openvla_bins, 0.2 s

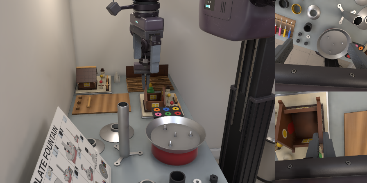R 39 -23 1295, 1 93 36, -100 3 -5, 7. L 21 -84 723, 1 90 43, -36 -40 84, 110. Base. Camera 665, 0 -90 -43

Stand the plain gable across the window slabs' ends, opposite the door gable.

128 130 130 128 128 128 10 128 128 128 128 128 128 255 128 128 128
